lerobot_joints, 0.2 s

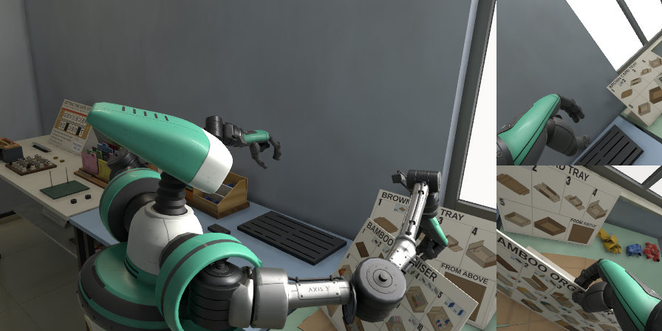R joints 93 29 -58 65 64 -104 42, 618 -194 1012, -41 11 -90, 88 -21 -43, 0, tips 15 41 124, 23 53 125, 6 53 126, -10 42 56, -22 42 51. L joints 82 83 -40 133 60 -71 51, 498 271 1156, 49 0 -87, -87 0 -49, 30, tips 15 -24 125, 23 -70 125, 7 -70 126, -10 -41 66, -21 -39 60. Torso joints 211. Base. Camera -247 -821 1605, 49 81 -33, 86 -52 1
{"right_j1.pos": 93.2, "right_j2.pos": 28.7, "right_j3.pos": -58.0, "right_j4.pos": 64.5, "right_j5.pos": 63.5, "right_j6.pos": -104.2, "right_j7.pos": 41.6, "right_grip.pos": 0, "right_thumb_x.pos": 14.9, "right_thumb_y.pos": 40.6, "right_thumb_z.pos": 124.1, "right_index_x.pos": 23.4, "right_index_y.pos": 53.3, "right_index_z.pos": 124.9, "right_middle_x.pos": 6.0, "right_middle_y.pos": 53.0, "right_middle_z.pos": 125.7, "right_ring_x.pos": -10.3, "right_ring_y.pos": 42.1, "right_ring_z.pos": 55.9, "right_little_x.pos": -21.9, "right_little_y.pos": 41.5, "right_little_z.pos": 50.8, "left_j1.pos": 81.6, "left_j2.pos": 82.9, "left_j3.pos": -40.3, "left_j4.pos": 133.1, "left_j5.pos": 60.1, "left_j6.pos": -70.9, "left_j7.pos": 51.1, "left_grip.pos": 32, "left_thumb_x.pos": 14.7, "left_thumb_y.pos": -24.4, "left_thumb_z.pos": 124.9, "left_index_x.pos": 23.3, "left_index_y.pos": -69.7, "left_index_z.pos": 125.1, "left_middle_x.pos": 6.7, "left_middle_y.pos": -69.8, "left_middle_z.pos": 125.7, "left_ring_x.pos": -9.5, "left_ring_y.pos": -40.5, "left_ring_z.pos": 65.5, "left_little_x.pos": -21.5, "left_little_y.pos": -38.8, "left_little_z.pos": 59.7, "t1.pos": 210.6, "forward.pos": 0.0, "left.pos": 0.0, "turn_left.pos": 0.0}

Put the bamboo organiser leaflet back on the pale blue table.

{"right_j1.pos": 92.9, "right_j2.pos": 29.4, "right_j3.pos": -57.7, "right_j4.pos": 66.4, "right_j5.pos": 63.5, "right_j6.pos": -104.5, "right_j7.pos": 42.3, "right_grip.pos": 0, "right_thumb_x.pos": 17.2, "right_thumb_y.pos": 61.7, "right_thumb_z.pos": 115.3, "right_index_x.pos": 21.0, "right_index_y.pos": 45.0, "right_index_z.pos": 120.9, "right_middle_x.pos": 5.2, "right_middle_y.pos": 41.3, "right_middle_z.pos": 119.5, "right_ring_x.pos": -10.6, "right_ring_y.pos": 42.3, "right_ring_z.pos": 55.7, "right_little_x.pos": -21.5, "right_little_y.pos": 41.5, "right_little_z.pos": 50.6, "left_j1.pos": 81.6, "left_j2.pos": 82.9, "left_j3.pos": -40.2, "left_j4.pos": 133.2, "left_j5.pos": 60.2, "left_j6.pos": -71.0, "left_j7.pos": 51.1, "left_grip.pos": 32, "left_thumb_x.pos": 14.8, "left_thumb_y.pos": -24.5, "left_thumb_z.pos": 124.9, "left_index_x.pos": 23.3, "left_index_y.pos": -69.7, "left_index_z.pos": 125.1, "left_middle_x.pos": 6.7, "left_middle_y.pos": -70.3, "left_middle_z.pos": 125.6, "left_ring_x.pos": -9.6, "left_ring_y.pos": -40.5, "left_ring_z.pos": 65.2, "left_little_x.pos": -21.2, "left_little_y.pos": -38.8, "left_little_z.pos": 59.2, "t1.pos": 210.6, "forward.pos": 0.0, "left.pos": 0.0, "turn_left.pos": 0.0}
